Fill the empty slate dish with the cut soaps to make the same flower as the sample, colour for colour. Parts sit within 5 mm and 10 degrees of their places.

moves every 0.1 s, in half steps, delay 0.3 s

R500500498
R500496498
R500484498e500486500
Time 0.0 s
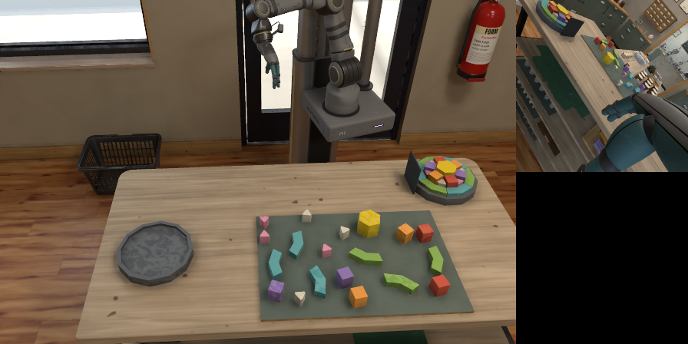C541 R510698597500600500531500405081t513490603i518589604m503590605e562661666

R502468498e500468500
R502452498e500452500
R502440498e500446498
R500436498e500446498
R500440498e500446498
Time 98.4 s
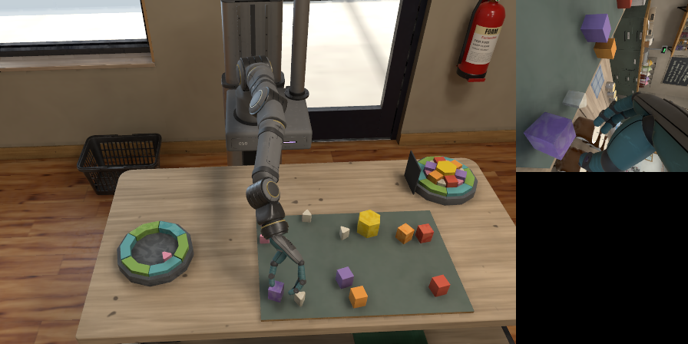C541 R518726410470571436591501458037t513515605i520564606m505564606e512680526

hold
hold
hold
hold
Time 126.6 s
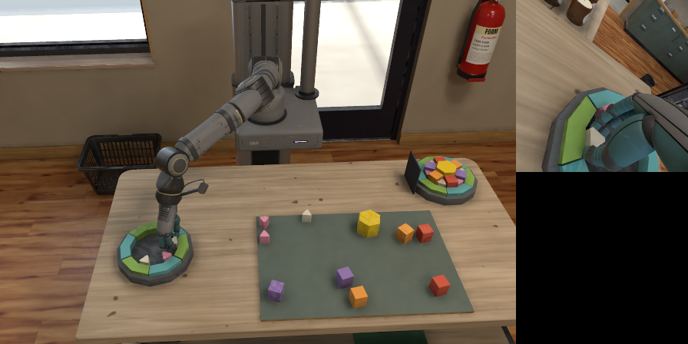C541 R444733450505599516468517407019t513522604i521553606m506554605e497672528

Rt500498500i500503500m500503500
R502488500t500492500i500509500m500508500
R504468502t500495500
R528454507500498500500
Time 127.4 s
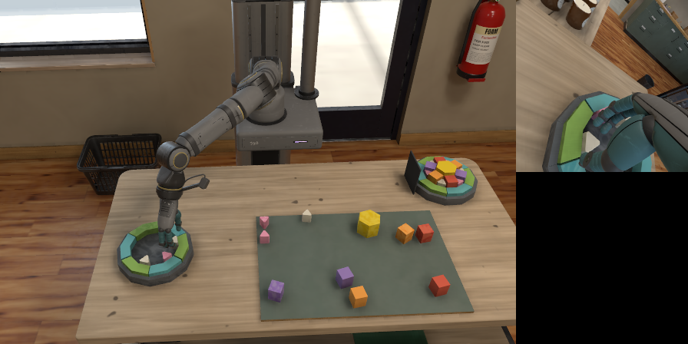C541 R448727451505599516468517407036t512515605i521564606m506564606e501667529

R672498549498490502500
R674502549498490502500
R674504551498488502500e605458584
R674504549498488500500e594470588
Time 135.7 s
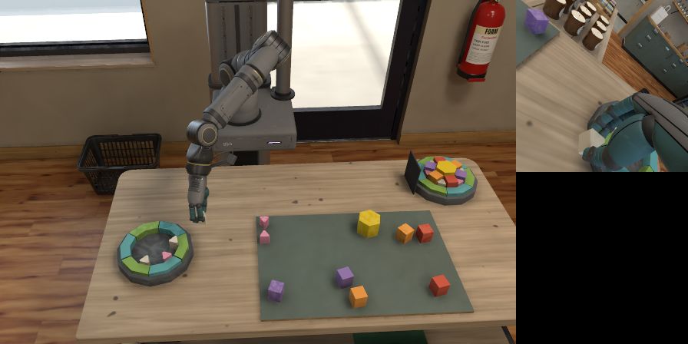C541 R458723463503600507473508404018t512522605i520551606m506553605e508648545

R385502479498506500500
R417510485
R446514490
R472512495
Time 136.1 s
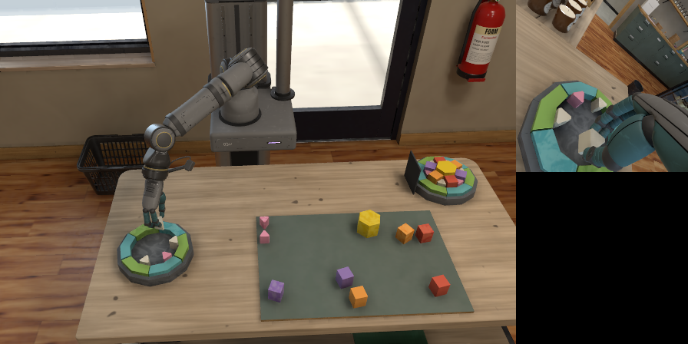C541 R430722457503600507467507406018t512522605i520551606m506553605e489657533

R488508498500502500500
hold
hold
hold
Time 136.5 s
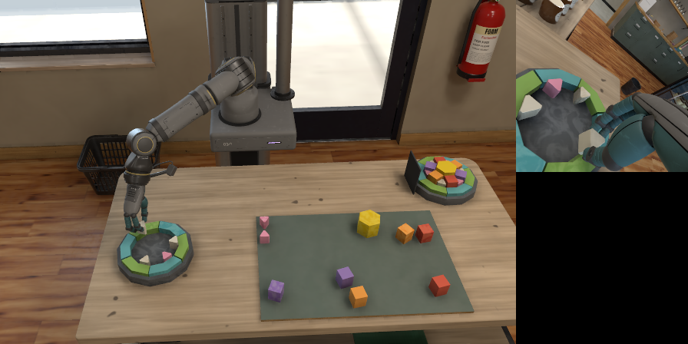C541 R423724456503600506467507406018t512522605i520551606m506553605e484660531

hold
hold
R502498502
hold
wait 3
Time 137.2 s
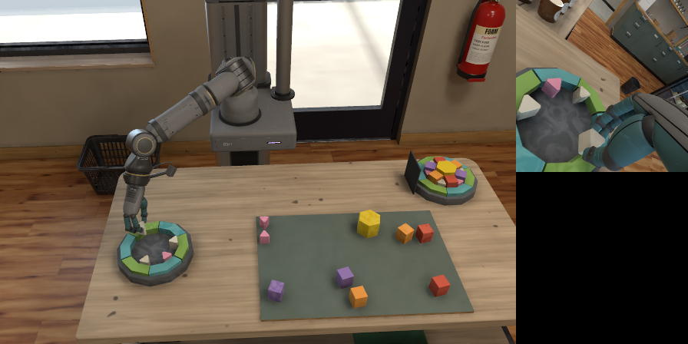C541 R423724456503600506466507406018t512522605i520551606m506553605e483660531

R500502498t503514496
R500506496
R500522494504500498500
R498536494508500496500
R496540496514498495500
R494534496514498495500
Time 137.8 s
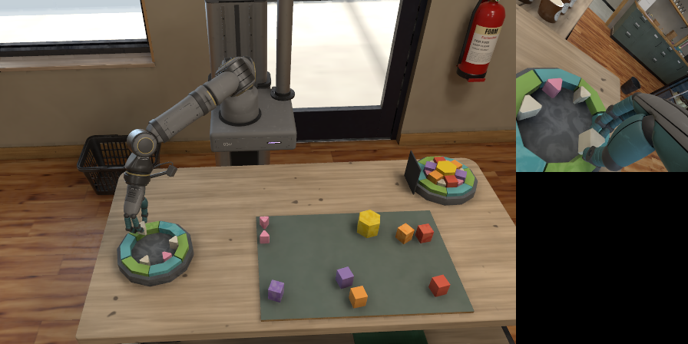C541 R423725456503600506466507406018t512522605i520551606m506553605e483660531

R492524500514500495500
R494518502510500496500
R494510504
R496506504502500498500
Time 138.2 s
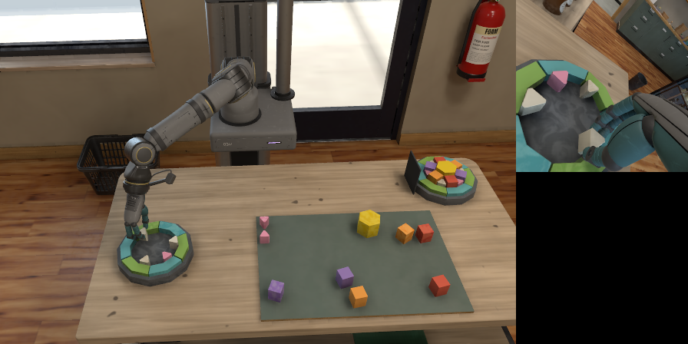C541 R423731455506599514467515407018t512522605i520552606m506553605e479666528

R498502502
hold
hold
Rt501507498i499496499m500497499
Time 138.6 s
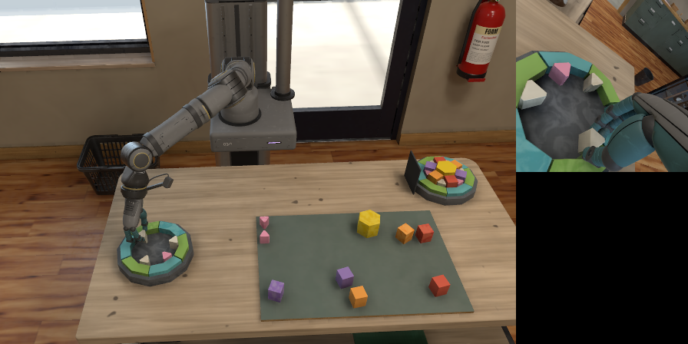C541 R422733456507598517467519408018t512522605i520552606m506553605e478667528

Rt500501500i500500501m500500501
Rt500499500i500501500m500501500
Rt500499500i500502500m500502500
Rt500498500i500502499m500503499
R500496500t500498500i500503500m500503500
R504478500t501493500i500511499m500508500
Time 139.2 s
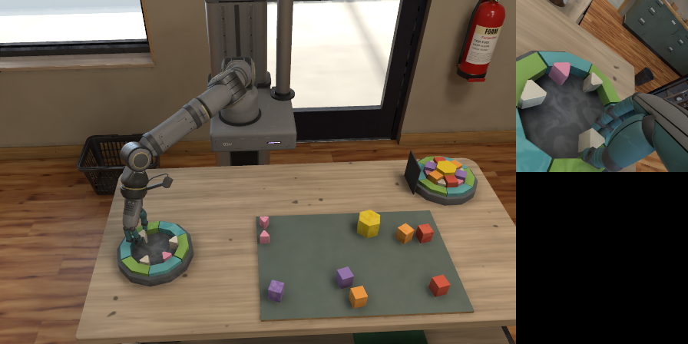C541 R422733456508598517467519408021t512521605i520553607m506554606e478667528

R514458503500502500500t501494500
R550452510496508502500t501497500i500507499m500506500e561462515
R591458522494518504500
R635472532490528508500
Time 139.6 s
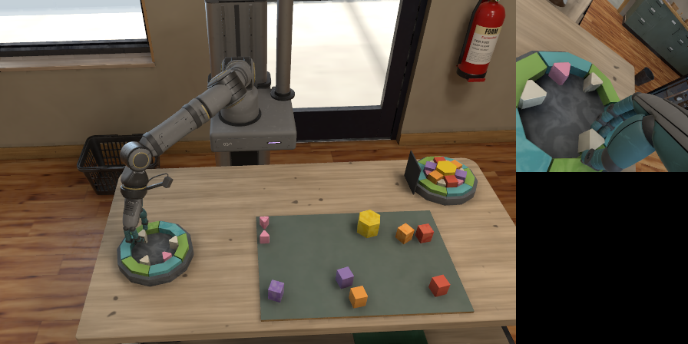C541 R422732456508598517467519408027t512518605i520557606m506558606e478667528

R663486539486536509500e671456569
R676496543484544511500e683482588
R680502545483548513500e686518600
R680502545483550517500e680558609
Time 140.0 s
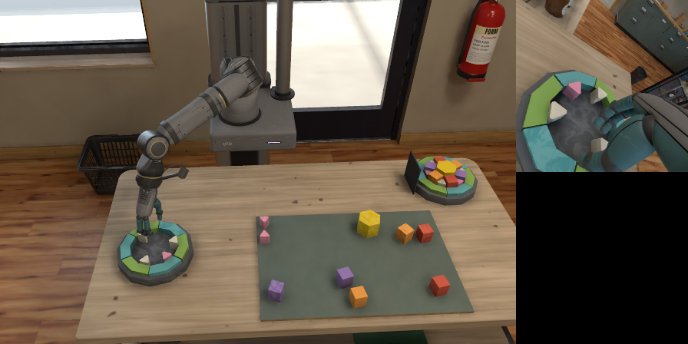C541 R434725458507599513459515410037t513515605i520564605m506564606e492659532

R678500543483550517500e663594615
R675500539485546517500e635614614
R665500537487540517500e600616602
R643502532489532514500e565596581
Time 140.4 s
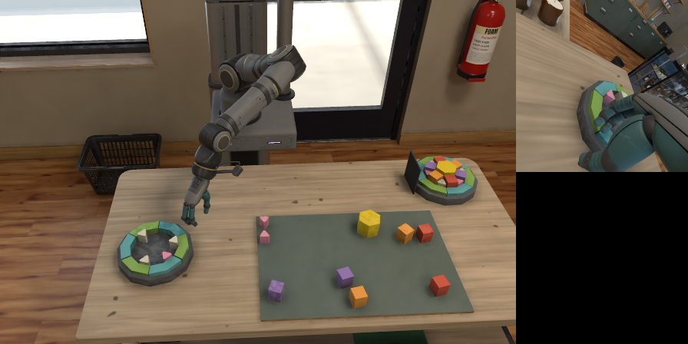C541 R464725465502600502436503423037t513515605i520564605m506564606e522659547

R619502527494526512500
R589502522496518508500
R563502515
R536502507500504502500
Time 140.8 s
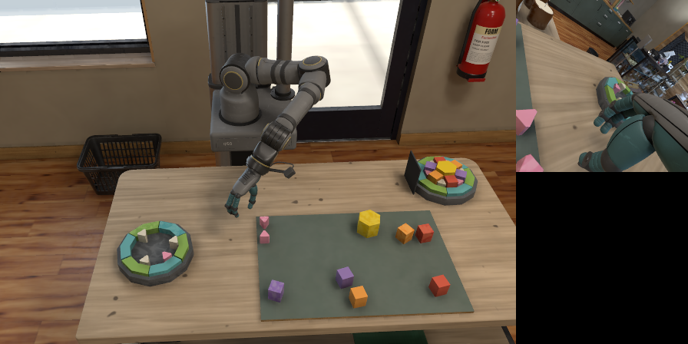C541 R494725472491599494419489442037t513515605i520564605m506564606e543680567

hold
hold
hold
hold
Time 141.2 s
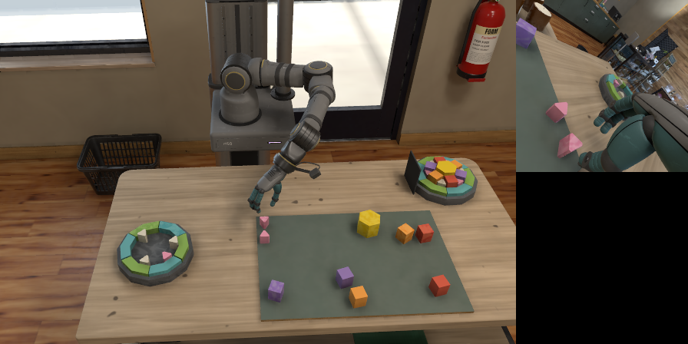C541 R504726474488599493416486447037t513515605i520564605m506564606e545683571

hold
hold
R496500500
hold
hold
R496498498
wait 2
R498500500
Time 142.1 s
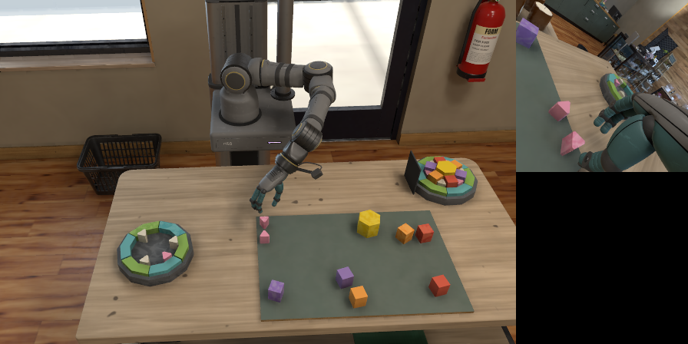C541 R504726474488599494416486447037t513515605i520564605m506564606e545683571

R496510496
R492530488498502500500
R491548484
R492556488
R496546494498500498500
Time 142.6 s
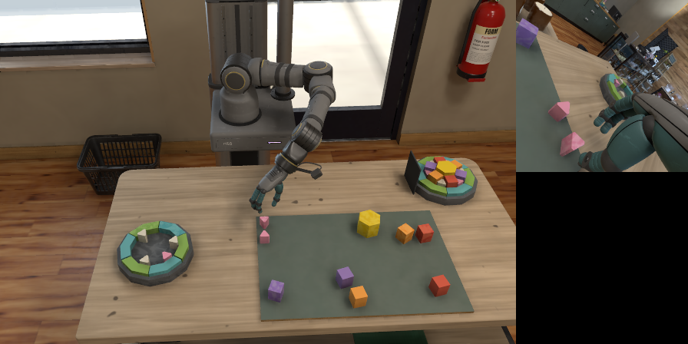C541 R504726474488599494416486447037t513515605i520564605m506564606e545683570

hold
R498510500
hold
hold
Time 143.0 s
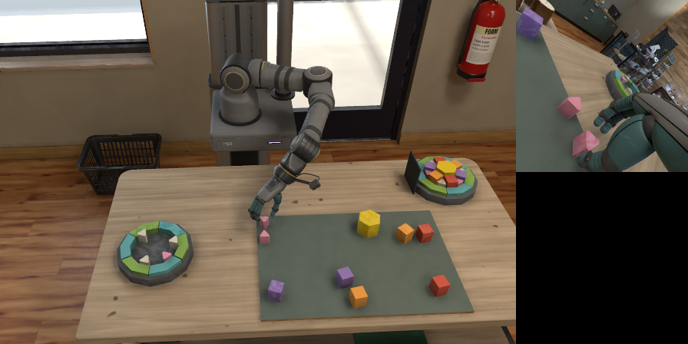C541 R503734472488599493416486448037t513515605i520564605m506564606e544687568

hold
Rt500504500i500497500m500496500
Rt500506500i500495500m500494500
Rt500506500
Rt500506500i500495500m500494500
Rt500505500i500495500m500494500
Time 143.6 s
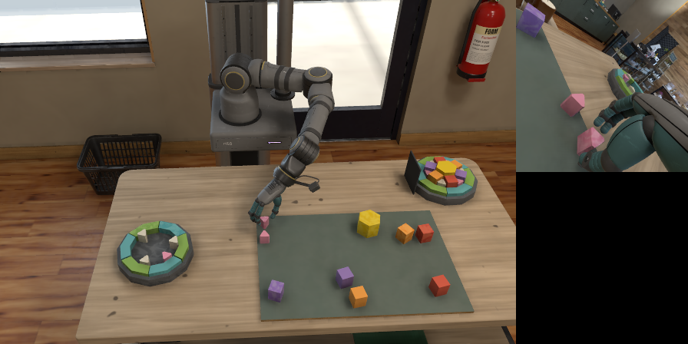C541 R503735472488599492416486448036t513515605i520563605m506563606e544687568

Rt500505500i500495500m500494500
Rt499502500i500495500
Ri500499500m500498499
Rt500507498i499498499m499496498
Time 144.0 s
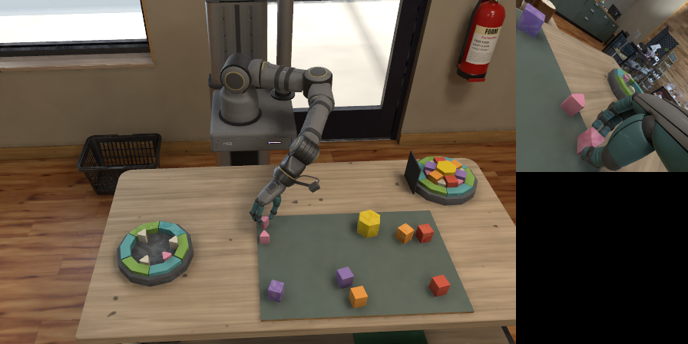C541 R503735472488599492416486448022t513522605i520557605m506556606e544687568

Rt501512496i499497498m499495497
Rt501515495i499495498m499493497
Rt501514496
Rt501513497
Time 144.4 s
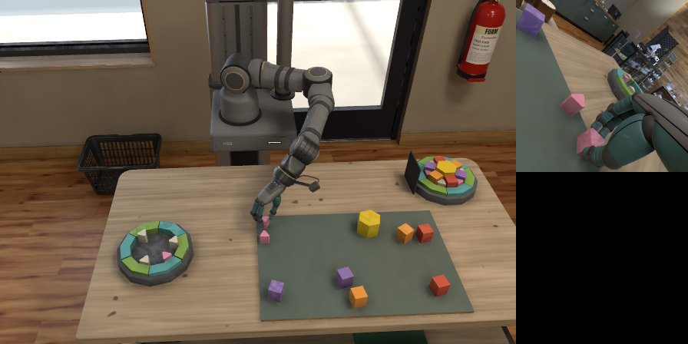C541 R503735472488599492416486448020t513522605i520555605m506554606e544687568

hold
hold
R498480500e500496500
R490460498e498488496
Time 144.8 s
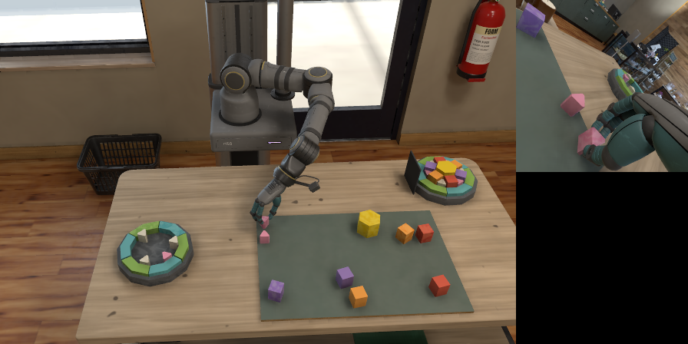C541 R503735472488599492416486448018t513524604i520555605m505554605e544687568

R463446486500502500500e493478484
R425446475500504500500e482472457
R385456461502508500500e469468435
R360468452502512500500e454476412
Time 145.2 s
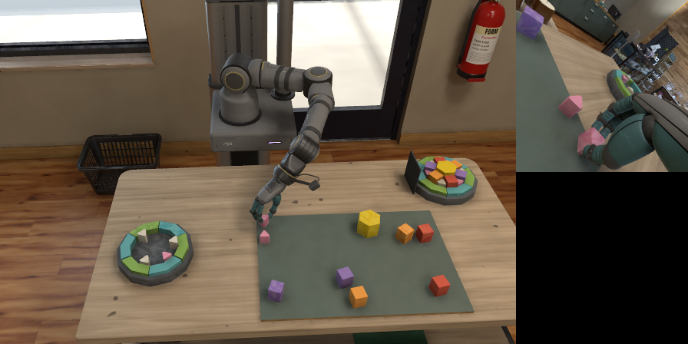C541 R503733472488599492416486448018t513524605i520555605m505554605e544687568

R344478448502514500500e440480401
R338484445500514498500e428488399
R336486447500516498500e414488398
R336488447500516498500e400492400
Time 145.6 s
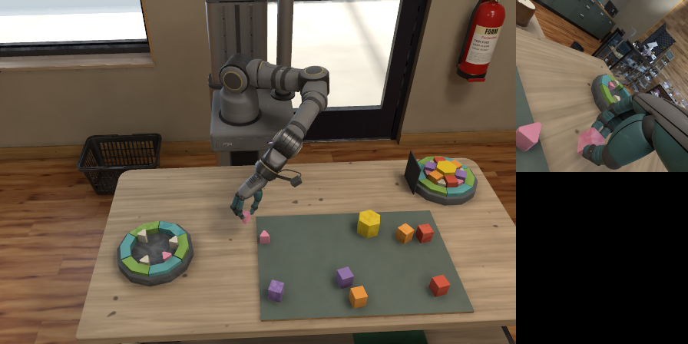C541 R488725467488599494414487451018t513524605i520555605m505554605e540682559

R334488447500516500500e388498405
R336488447500516500500
R344490450500514500500
R358494454500512498500
